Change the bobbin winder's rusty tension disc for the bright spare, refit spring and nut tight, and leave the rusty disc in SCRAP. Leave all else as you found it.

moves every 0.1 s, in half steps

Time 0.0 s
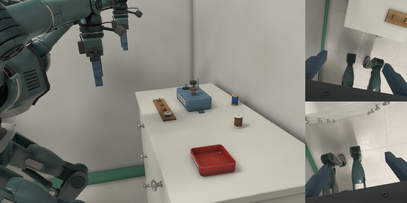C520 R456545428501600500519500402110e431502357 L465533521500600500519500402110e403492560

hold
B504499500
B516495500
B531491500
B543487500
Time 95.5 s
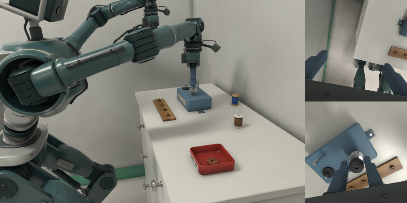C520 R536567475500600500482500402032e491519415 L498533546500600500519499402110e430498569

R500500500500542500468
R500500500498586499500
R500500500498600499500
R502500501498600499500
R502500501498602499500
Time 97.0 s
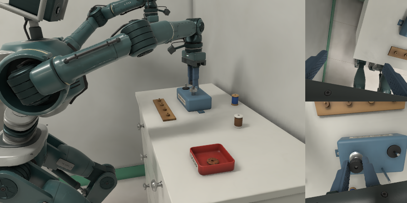C520 R536567475499600500478500597025e490514415 L498533546500600500519500402110e430498569

R503498502498602499500
R502498501498602499500
R499498502498596499500
R498498503500560500500
hold
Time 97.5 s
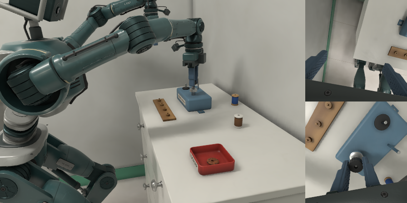C520 R536567475500600500548500588025e489512416 L498533546500600500519500402110e430498569

hold
hold
R500498503498530499500
R500498503498558499500
R500500503500566500500
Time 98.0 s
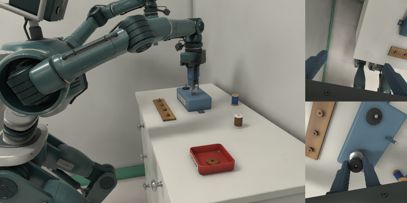C520 R536567475500600500571500570025e489511417 L498533546500600500519500402110e430498569

R500500503500566500500
R500500503500566500500
R499500504500566500500
R502500501498566499500e492488507
R502500501498562499500
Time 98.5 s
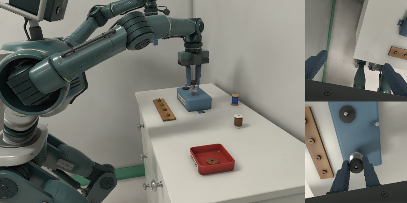C520 R536567475500600500599500516025e488510417 L498533546500600500519499402110e430498569

R502498501500540500500
hold
hold
R501498498500502500520
hold
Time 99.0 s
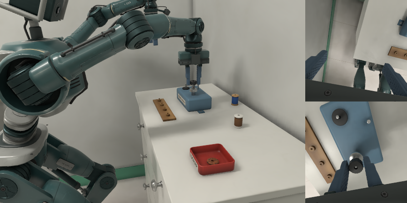C520 R536566475500600500600500505034e487509418 L498533546500600500519499402110e430498569

hold
hold
R500498500
R500478500
R496454499500498500500
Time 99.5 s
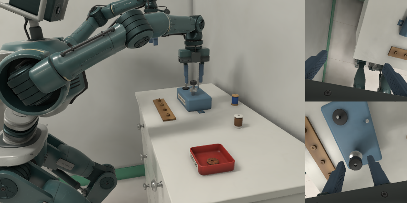C520 R536563475500600500600500505044e487508418 L498533546500600500519500402110e430498569

R481436498500486500500
R462428496500472500500
R439438491500466500500
R421454487500466500500
R421472487500466500500
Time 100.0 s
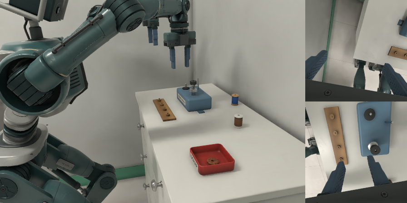C520 R521548473501600500595499532044e483496410 L498533546500600499519499402110e430498569

R432488490500468500500
R461496495502480501500
R488500499
hold
R500500500499500502500
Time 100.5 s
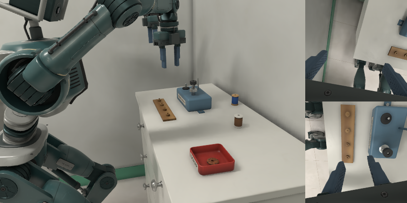C520 R514547472500600500590499543044e481493403 L498533546500600499519499402110e430498569

R500500500
hold
hold
hold
hold
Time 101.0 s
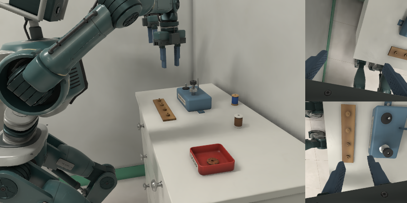C520 R514547472500600500590500543044e481493404 L498533546500600500519499402110e430498569

hold
hold
hold
hold
hold
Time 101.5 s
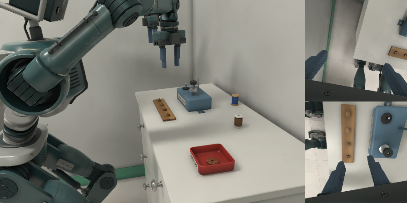C520 R514547472500600500590500543044e481493404 L498533546500600500519499402110e430498569

done
